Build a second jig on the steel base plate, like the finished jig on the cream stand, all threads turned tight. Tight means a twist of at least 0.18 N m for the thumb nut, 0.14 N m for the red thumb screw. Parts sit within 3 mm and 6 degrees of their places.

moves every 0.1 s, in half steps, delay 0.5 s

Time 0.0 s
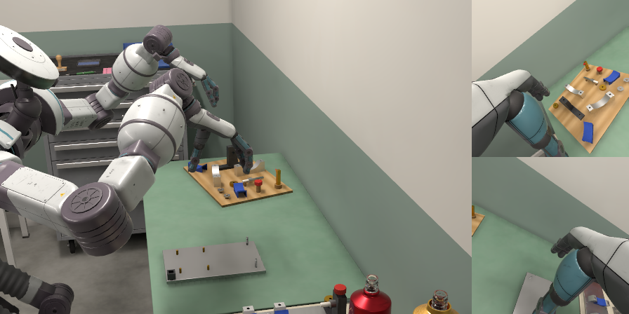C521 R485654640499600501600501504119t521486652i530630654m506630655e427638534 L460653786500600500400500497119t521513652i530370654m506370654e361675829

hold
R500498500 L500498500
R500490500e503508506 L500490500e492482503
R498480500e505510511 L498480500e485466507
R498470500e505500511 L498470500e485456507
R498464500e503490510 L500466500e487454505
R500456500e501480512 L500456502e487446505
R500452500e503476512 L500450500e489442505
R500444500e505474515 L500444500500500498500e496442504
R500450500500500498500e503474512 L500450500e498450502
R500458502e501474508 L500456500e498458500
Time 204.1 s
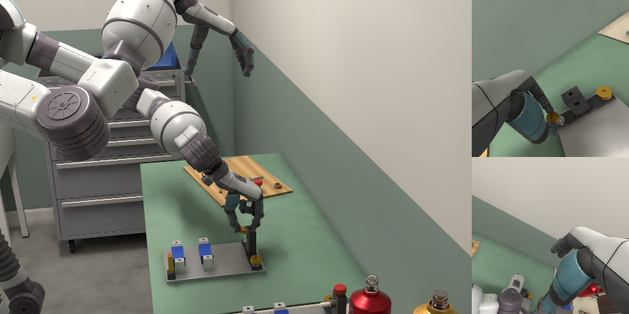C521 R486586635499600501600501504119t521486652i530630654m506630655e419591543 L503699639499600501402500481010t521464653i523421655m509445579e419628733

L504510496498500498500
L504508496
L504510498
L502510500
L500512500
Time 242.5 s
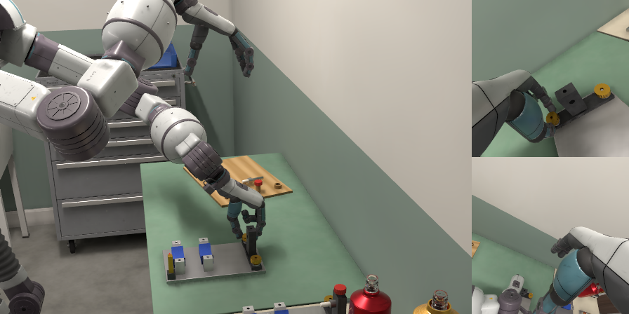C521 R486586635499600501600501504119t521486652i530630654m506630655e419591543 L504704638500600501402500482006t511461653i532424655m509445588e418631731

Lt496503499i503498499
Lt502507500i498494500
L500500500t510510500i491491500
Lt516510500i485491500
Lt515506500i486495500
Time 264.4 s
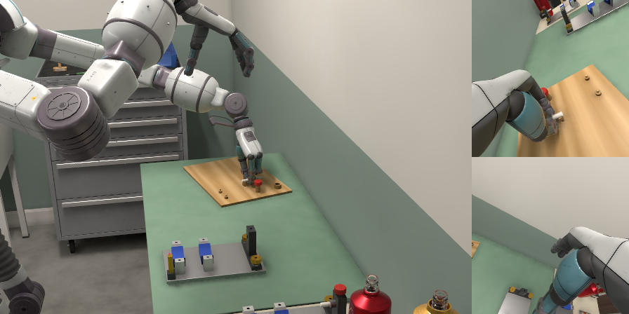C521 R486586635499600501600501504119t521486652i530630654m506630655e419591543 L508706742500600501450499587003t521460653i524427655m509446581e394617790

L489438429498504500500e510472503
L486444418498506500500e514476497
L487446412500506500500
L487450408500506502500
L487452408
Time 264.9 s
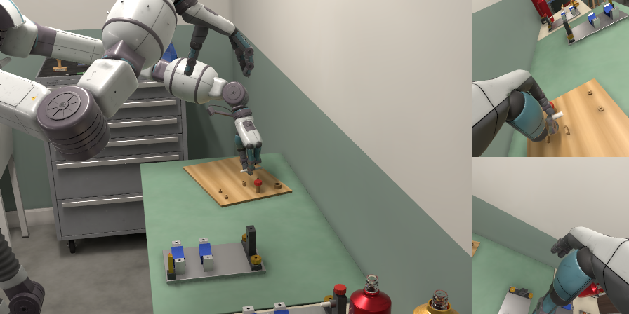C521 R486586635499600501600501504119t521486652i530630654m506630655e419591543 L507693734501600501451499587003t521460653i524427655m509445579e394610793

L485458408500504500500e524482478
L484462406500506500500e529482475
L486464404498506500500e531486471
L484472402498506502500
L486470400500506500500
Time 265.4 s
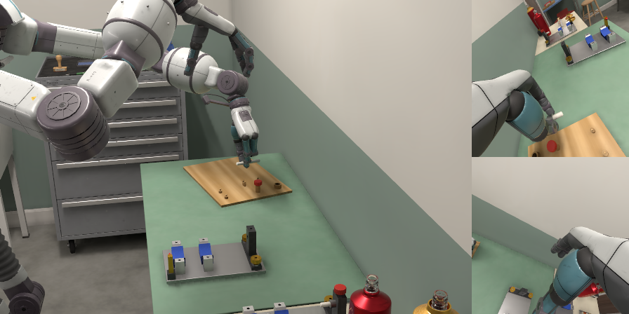C521 R486586635499600501600501504119t521486652i530630654m506630655e419591543 L503678711501600501456499590003t521460653i524427655m509445579e399605790

L486472400500504500500
L482480400498504500500e535492453
L482486400498506500500e535492449
L484490400500506500500
L484498398500506500500
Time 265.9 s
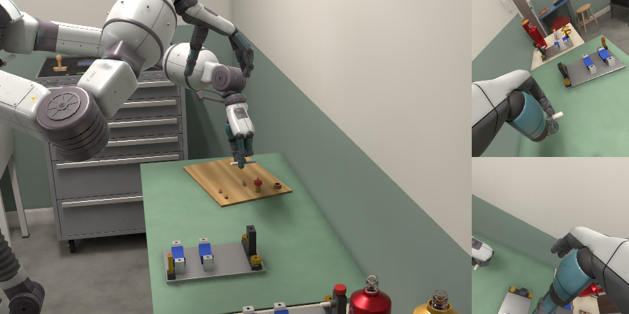C521 R486586635499600501600501504119t521486652i530630654m506630655e419591543 L499669685500600501460499592003t521460653i524427655m509445579e408602782

L484506398
L484514400500504498500e531506435
L484526404500506498500e527510432
L483538408498506500500e521520430
L486556418498504500500e515532433
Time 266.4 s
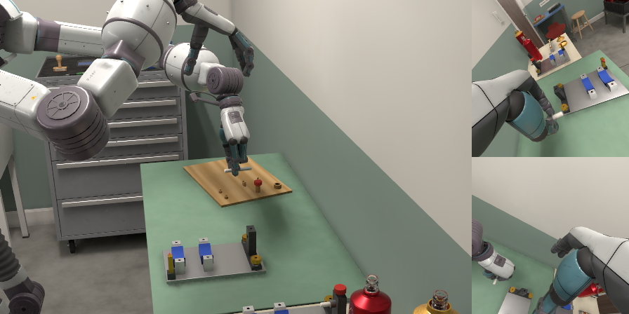C521 R486586635499600501600501504119t521486652i530630654m506630655e419591543 L494664657500600501465499594003t521460653i524427655m509445579e417601767

L489568431500504498500e510538439
L491578451500506498500e503542450
L495574469e498540464
L497564486498504500500e493534475
L497556492
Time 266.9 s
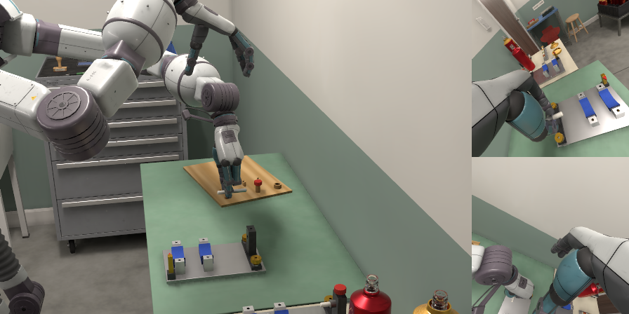C521 R486586635499600501600501504119t521486652i530630654m506630655e419591543 L490672631500600501469499595003t521460653i524427655m509445579e424606748

L498540498t503485496m500499499
L498526500
L500514498
L500508498
L500504500
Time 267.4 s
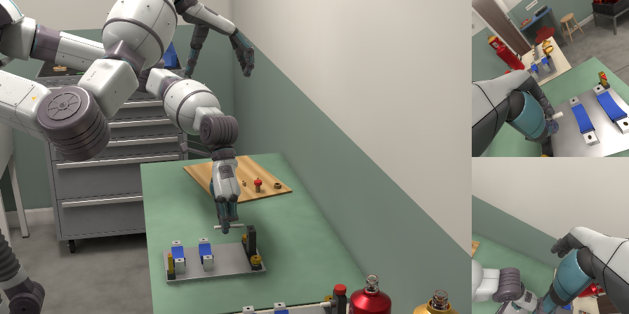C521 R486586635499600501600501504119t521486652i530630654m506630655e419591543 L489691620500600501473499596003t521460653i524427655m509445579e423616738

hold
hold
L500500500
hold
L502500500
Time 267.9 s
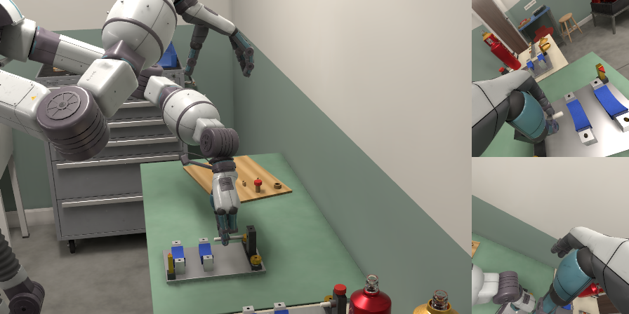C521 R486586635499600501600501504119t521486652i530630654m506630655e419591543 L489696620501600500473500596004t522460653i524427655m509444579e422618737

L506500501502502498500
L508500501
L508500501
L506500501
L506500501500500498500
L506498503
L506498503
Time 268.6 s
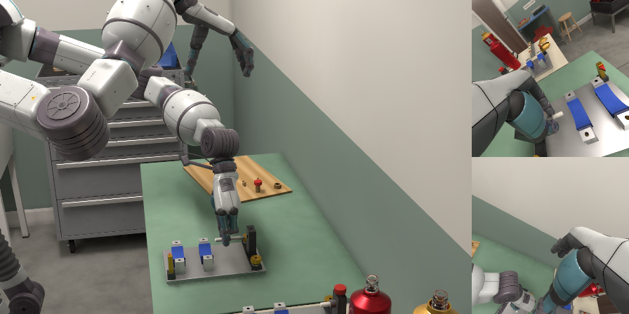C521 R486586635499600501600501504119t521486652i530630654m506630655e419591543 L490697620501600501474499597004t522460653i524427655m509444579e423618736

hold
L504502500
L506502501
L506500501
L506498501
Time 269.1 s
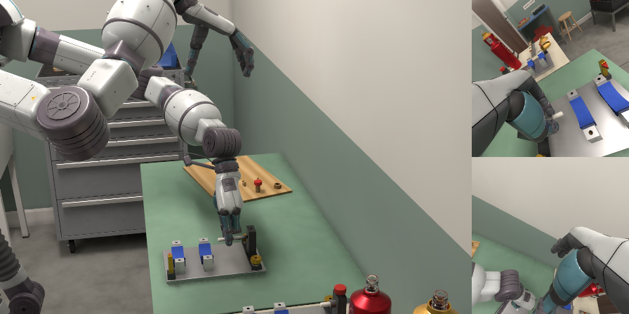C521 R486586635499600501600501504119t521486652i530630654m506630655e419591543 L492696620502600502474499597004t522460653i524427655m509444579e423618736

L508498503
L510500503
L510500501
L510500501
L512498501
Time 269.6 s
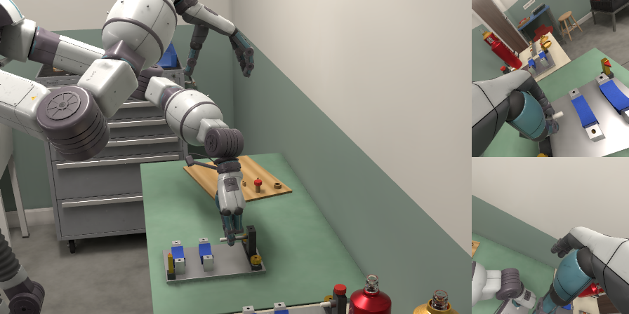C521 R486586635499600501600501504119t521486652i530630654m506630655e419591543 L493697621502600502474499597004t522460653i524427655m509444579e423618735

L512498501
L510500503
L510500503
L510500501
L512500501
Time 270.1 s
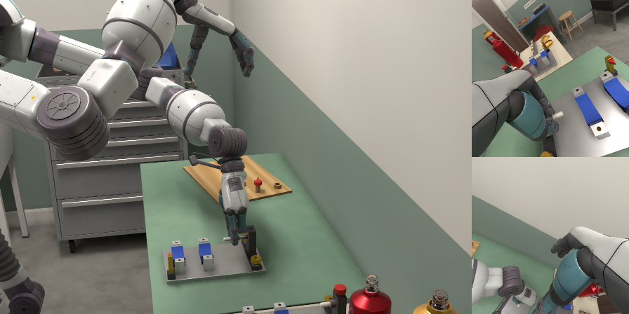C521 R486586635499600501600501504119t521486652i530630654m506630655e419591543 L496697621502600501474499597004t522460653i524427655m509444579e423618733

L512500503
L512500503
L510500503
L510500503
L512500501
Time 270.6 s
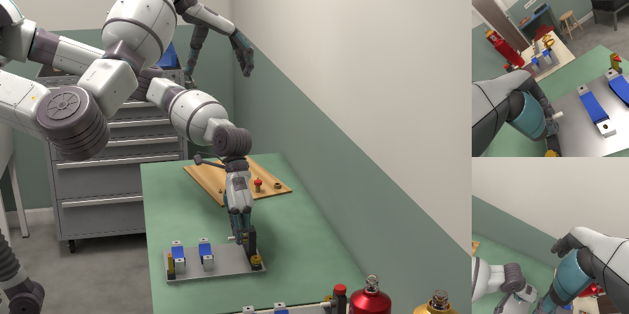C521 R486586635499600501600501504119t521486652i530630654m506630655e419591543 L499696622502600501474499597004t522460653i524427655m509444579e424619731

L512500501e505494492
L510500501
L508500503
L500500500
hold
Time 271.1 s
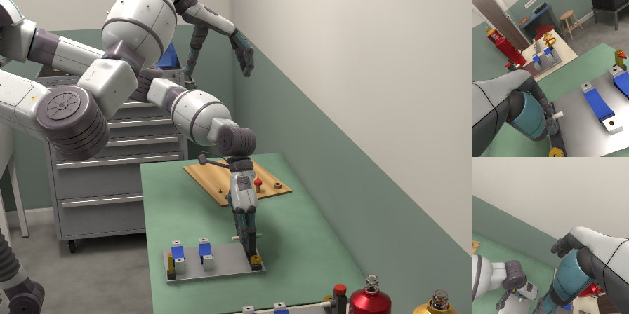C521 R486586635499600501600501504119t521486652i530630654m506630655e419591543 L501697622502600501474499597004t522459653i524427655m509444579e424619730

hold
hold
L500500502
hold
Lt501489497i502510497
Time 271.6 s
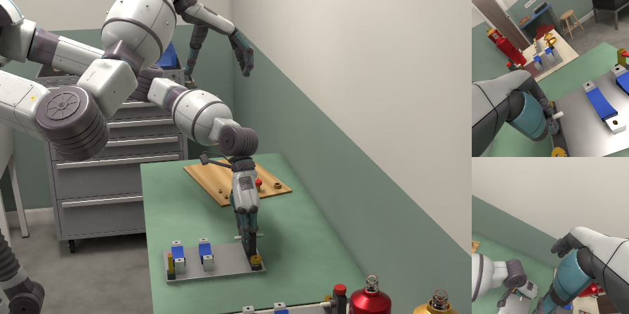C521 R486586635499600501600501504119t521486652i530630654m506630655e419591543 L502696622502600502474499597004t522460653i524427655m509444579e424618729

Lt500497499i500503499
Lt500501500i500499500
hold
Lt500501500
Li500499500
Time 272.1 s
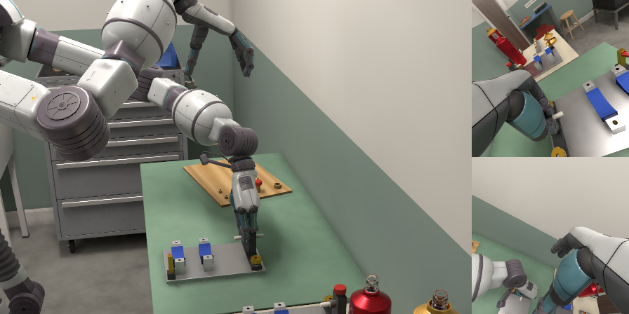C521 R486586635499600501600501504119t521486652i530630654m506630655e419591543 L502696622502600501474499597004t522460653i524427655m509444579e424618729

Lt500504500i499497500
Lt500506500i499492499m500500502
Lm500502508
Lt500501500i499492500m500504508
Lt500498500i499495500m500500506
Lm500499505
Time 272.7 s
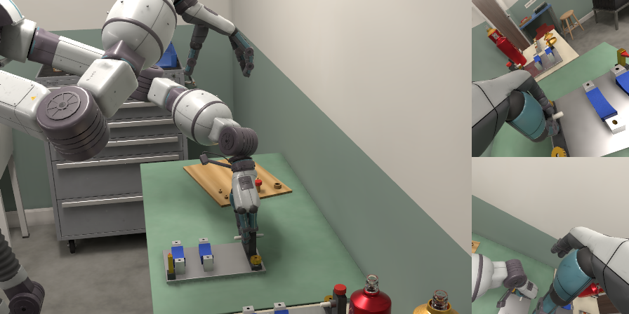C521 R486586635499600501600501504119t521486652i530630654m506630655e419591543 L502696622502600501474499597007t522462653i524425655m509444579e424618729

L496500500t499498500i499501500m500499506
L488500499i500503501m500501504
L484500496m500500503
L482500496i500503500
L482500498
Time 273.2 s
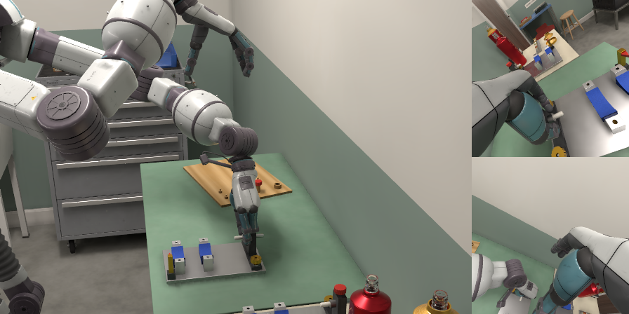C521 R486586635499600501600501504119t521486652i530630654m506630655e419591543 L502696622502600502474499597014t522466653i523416655m509446587e424618729

hold
hold
L500500500
hold
Lt500498500i500503500
